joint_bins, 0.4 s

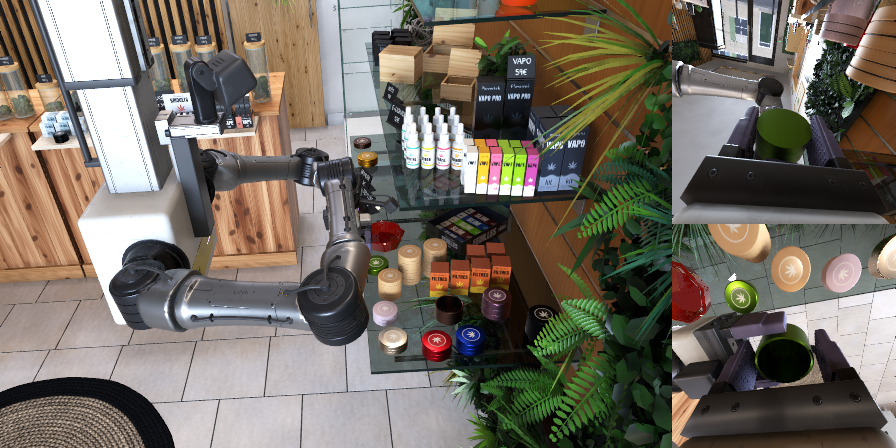R joints 97 23 -79 114 93 -99 91, 431 -28 130, 14 1 -99, 1 -100 -1, 70. L joints 65 40 -73 120 131 -17 124, 430 -24 114, 1 -100 0, 100 1 0, 58. Torso joints 319. Camera 430 -1047 869, -3 83 -56, 100 -1 -6

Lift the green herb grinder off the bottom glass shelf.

135 128 129 125 135 127 126 190 128 128 128 128 128 128 128 128 128
